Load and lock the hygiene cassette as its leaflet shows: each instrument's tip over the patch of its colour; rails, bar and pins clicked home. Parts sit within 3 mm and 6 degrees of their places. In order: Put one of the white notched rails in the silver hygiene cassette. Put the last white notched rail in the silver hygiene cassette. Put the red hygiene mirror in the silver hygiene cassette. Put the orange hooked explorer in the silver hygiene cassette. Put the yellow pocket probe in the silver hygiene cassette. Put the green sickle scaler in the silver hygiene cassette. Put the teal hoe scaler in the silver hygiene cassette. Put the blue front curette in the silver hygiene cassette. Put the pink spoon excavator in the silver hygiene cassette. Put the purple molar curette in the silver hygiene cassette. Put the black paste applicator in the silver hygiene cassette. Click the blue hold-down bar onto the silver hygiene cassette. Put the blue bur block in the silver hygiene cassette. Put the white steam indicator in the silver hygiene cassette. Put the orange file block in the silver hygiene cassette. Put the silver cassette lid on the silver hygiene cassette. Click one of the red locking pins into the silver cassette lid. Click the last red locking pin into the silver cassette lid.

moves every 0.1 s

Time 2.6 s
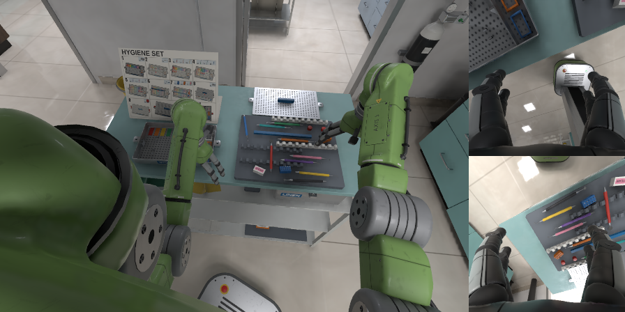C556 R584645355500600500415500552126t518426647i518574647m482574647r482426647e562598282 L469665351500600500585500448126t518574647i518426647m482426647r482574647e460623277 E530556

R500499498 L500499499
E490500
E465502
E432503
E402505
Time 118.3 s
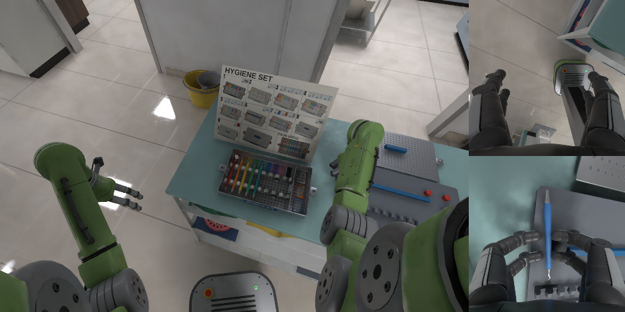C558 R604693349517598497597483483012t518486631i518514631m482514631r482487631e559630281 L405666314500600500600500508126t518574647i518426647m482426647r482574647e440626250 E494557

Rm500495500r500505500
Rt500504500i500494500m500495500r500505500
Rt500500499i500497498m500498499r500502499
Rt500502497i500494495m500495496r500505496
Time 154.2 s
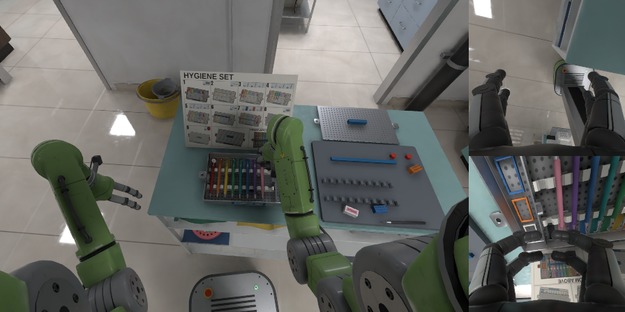C558 R533676354504598521402500522013t518486631i518515631m482514630r482486631e541642270 L405664314500600500600500508126t518574647i518426647m482426647r482574647e441624250 E494557

R565499495497520501500
R565500495497521500500
R565500494497521500500
R564500491497521501500
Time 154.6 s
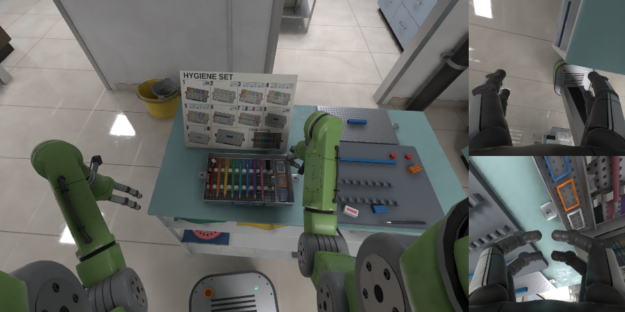C558 R562676351507599514415499553013t518486631i518515631m482514630r482486631e546641271 L405664314500600500600500508126t518574647i518426647m482426647r482574647e440624250 E494557

R564500488497521501500
R563500484497521501500
R561499479497521501500
R560499474498522501500
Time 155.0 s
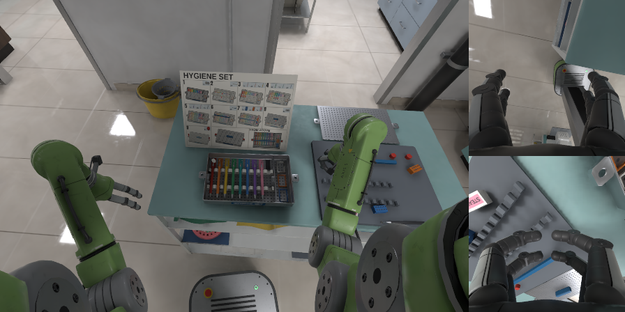C558 R588676343508599508435499576013t518486631i518515631m482514630r482486631e553640272 L405664314500600500600500508126t518574647i518426647m482426647r482574647e440624250 E494557

R558500470498522502500
R555500465498521502500
R552499462498521502500
R550499460498521502500
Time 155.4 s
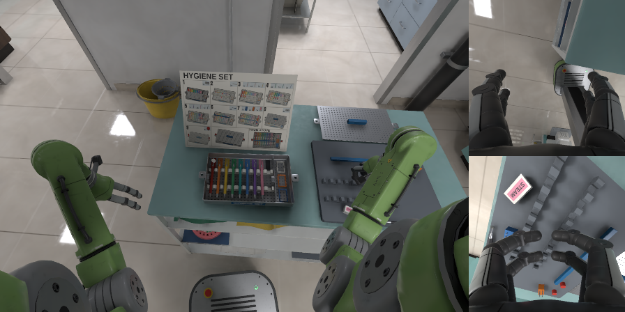C558 R610676329505600504461499592013t518486631i518515631m482514630r482486631e560639271 L405664314500600500600500508126t518574647i518426647m482426647r482574647e440624250 E494557

R549500458498521502500
R549500457498520502500
R548500458499520502500
R544502462499519502500
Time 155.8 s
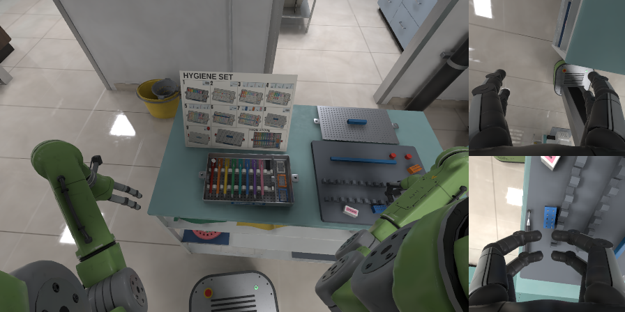C558 R630676311501600501490499599013t518486631i518515631m482514630r482486631e568637268 L405664314500600500600500508126t518574647i518426647m482426647r482574647e440624250 E494557

R537505466499516502500
R526510476499511501500
R515513486500506500500
R506512494500503499500
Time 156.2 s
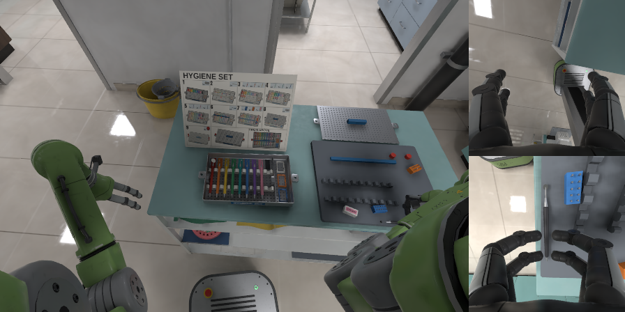C558 R640681303499600501503499600013t518486631i518515631m482514630r482486631e574637267 L405664314500600500600500508126t518574647i518426647m482426647r482574647e440624250 E494557

R501507498
R499504499
R498502499
R499501499
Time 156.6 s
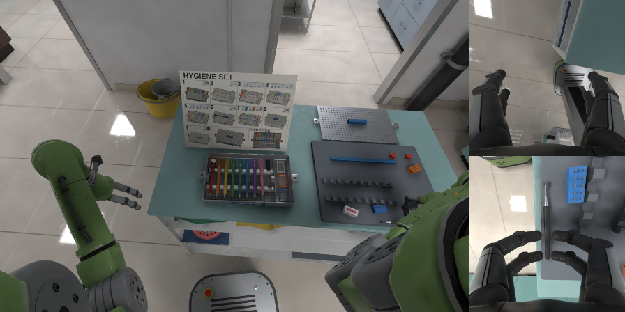C558 R640683302500600500504500600013t518486631i518515631m482514630r482486631e574637266 L405664314500600500600500508126t518574647i518426647m482426647r482574647e440624250 E494557

hold
hold
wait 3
R498499498
hold
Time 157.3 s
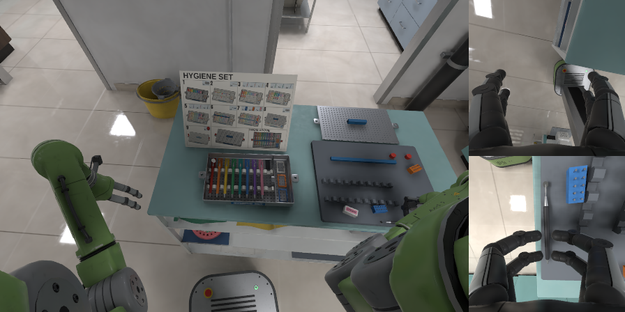C558 R640683302500600500504500600013t518486631i518515631m482514630r482486631e574637266 L405664314500600500600500508126t518574647i518426647m482426647r482574647e440624250 E494557

hold
R499499499
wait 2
R500503499
R500509500
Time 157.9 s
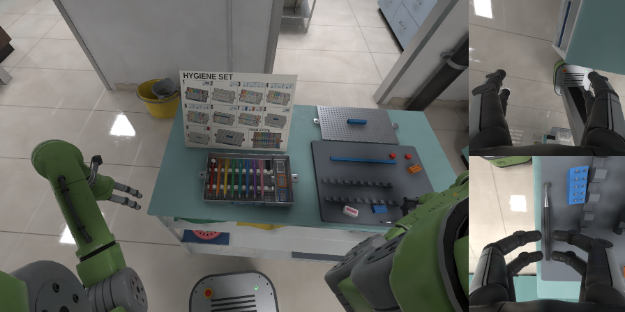C558 R640684302500600500504500600013t518486631i518515631m482514630r482486631e574638266 L405664314500600500600500508126t518574647i518426647m482426647r482574647e440624250 E494557

R500513500
R500514499
R500512499500500500500
R499509499
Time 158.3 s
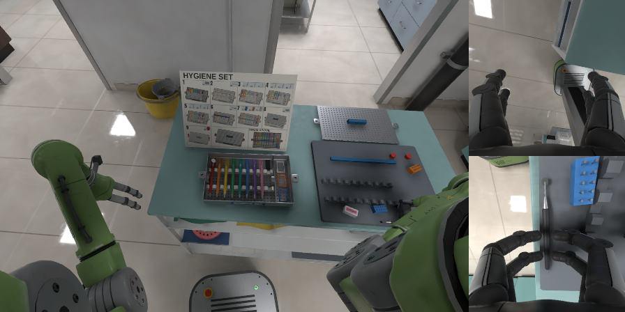C558 R640690302500600500504500600013t518486631i518515631m482514630r482486631e573639266 L405664314500600500600500508126t518574647i518426647m482426647r482574647e440624250 E494557

R499504499
hold
hold
Rt500503500i500497500m500497500r500503500
Rt500506500i500495500m500495500r500505500
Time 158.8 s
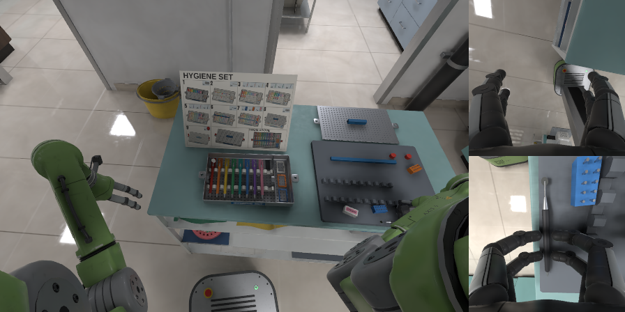C558 R640691302500600500504500600012t518486631i518514631m482514630r482486631e573639266 L405664314500600500600500508126t518574647i518426647m482426647r482574647e440624250 E494557

Ri500495500r500505500
Rt500504500i500495500m500495500r500505500
Rt500500499i500499499m500499499r500501499
Rt500501497i500496497m500496497r500504497
Rt500503497i500493496m500493496r500507496
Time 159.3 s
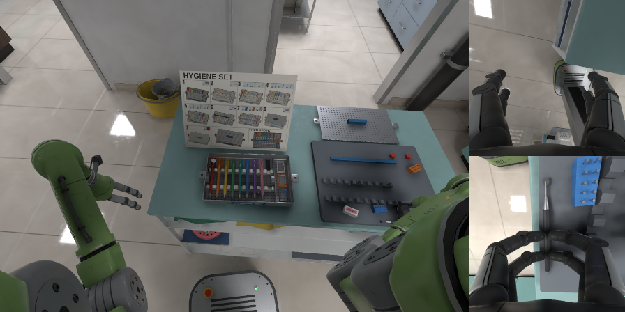C558 R640691302500600500504500600005t518490631i518511631m482510631r482490631e573639266 L405664314500600500600500508126t518574647i518426647m482426647r482574647e440625250 E494557

Rm500493496r500507496
Rt500504498i500493496
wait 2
R500491499
R499482499500499500500
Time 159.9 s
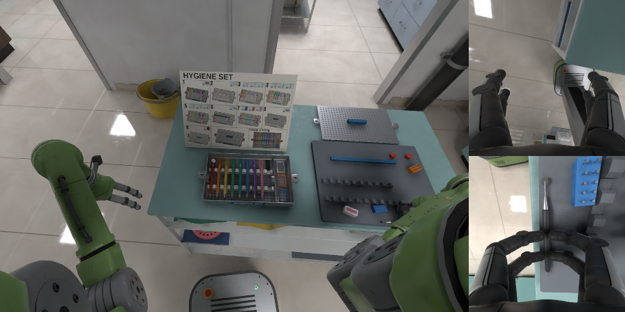C558 R640690302500600500504500600004t518490630i518510631m482510631r482490631e573639266 L405664314500600500600500508126t518574647i518426647m482426647r482574647e440624250 E494557

R496471502500495500500
R492465506501489500500
R484470513501477500500
R476482520501467501500
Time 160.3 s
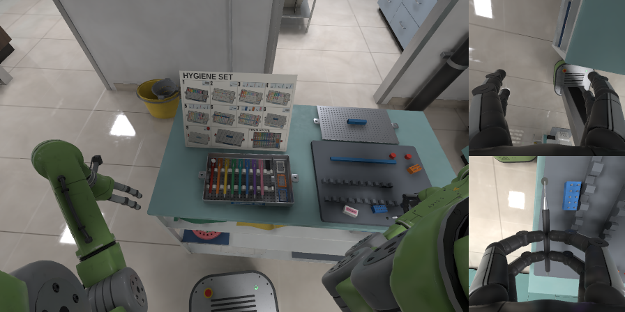C558 R637678305500600501487499599004t518490630i518510631m482510631r482490631e573636267 L405664314500600500600500508126t518574647i518426647m482426647r482574647e440625250 E494557

R472492524501462501500
R472497524501461501500
R472499524501460501500
R472499523501461501500
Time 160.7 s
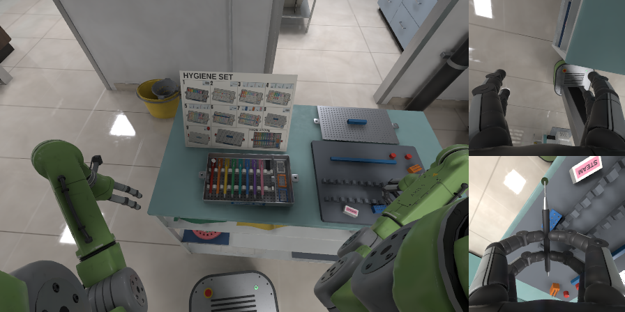C558 R626676316498600502436498576004t518490630i518510631m482510631r482490631e568635269 L405664314500600500600500508126t518574647i518426647m482426647r482574647e440624250 E494557

R472499523501461502500
R472499524501461502500
R472499524501461502500
R472499524501461502500
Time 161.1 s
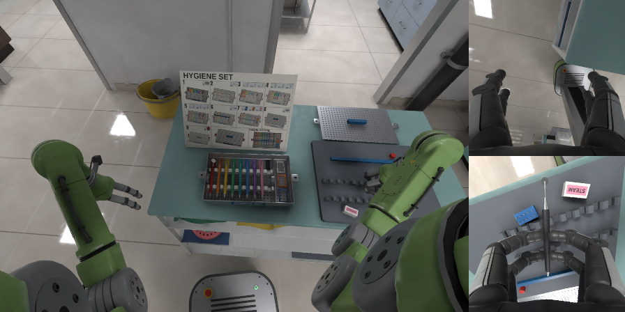C558 R615676325496600501407496536004t518490630i518510631m482510631r482490631e565633272 L405664314500600500600500508126t518574647i518426647m482426647r482574647e440624250 E494557

R472499524501460502500
R471499523501460502500
R471499520500461502500
R470499518500461502500
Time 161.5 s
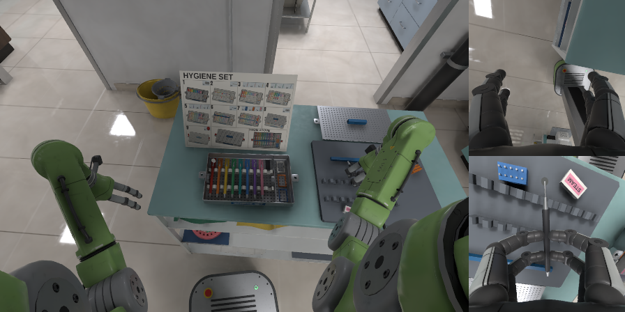C558 R602676337493600497404493472004t518490630i518510631m482510631r482490631e563631277 L405664314500600500600500508126t518574647i518426647m482426647r482574647e440624250 E494557

R469498516500461502500
R468499514500461501500
R467499511500461501500
R467499509499461501500
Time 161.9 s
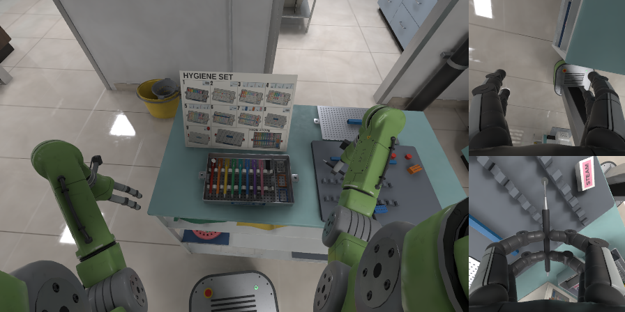C558 R589676343494600493435491424004t518490630i518510630m482510631r482490631e559628280 L405664314500600500600500508126t518574647i518426647m482426647r482574647e440624250 E494557

R466499506499461501500
R465499504499461501500m500492495r500508495
R464499501499461501500
R463499499499461501500
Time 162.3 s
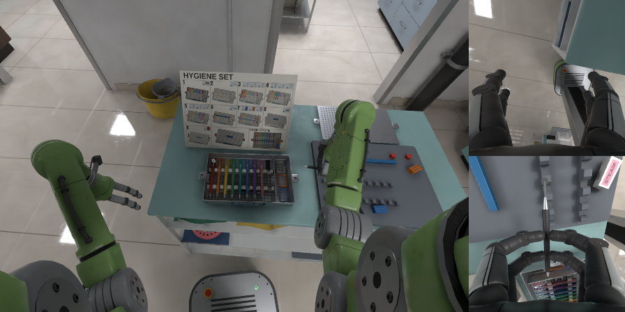C558 R575676346499599489487489402004t518490630i518510630m482510630r482490631e553626280 L405664314500600500600500508126t518574647i518426647m482426647r482574647e440624250 E494557

R462499498498461500500
R462499497498461500500
R462500497499461500500
R463500497499461500500
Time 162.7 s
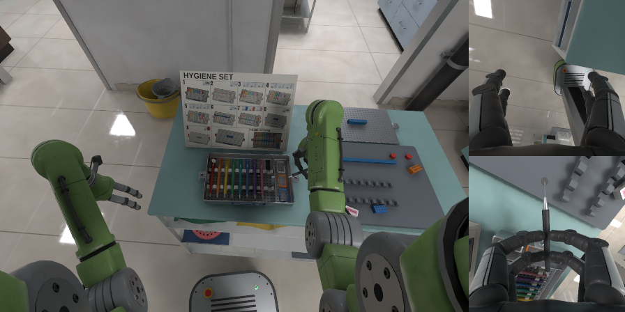C558 R559676345506599488543486410004t518490630i518510630m482510630r482490631e546624277 L405664314500600500600500508126t518574647i518426647m482426647r482574647e440624250 E494557

R463499497499461500500
R463499496499461500500
R463499496499461499500
R463500497499461499500
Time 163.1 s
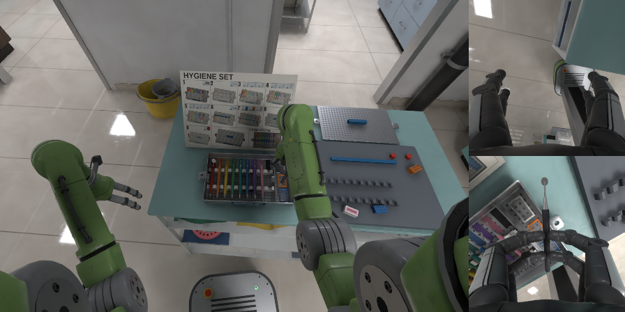C558 R543676345514599492584484448004t518490630i518510630m482510630r482490630e541623273 L405664314500600500600500508126t518574647i518426647m482426647r482574647e440624250 E494557

R466503497499465499500
R471507497500470500500
R480512497500479500500
R489515498500487500500
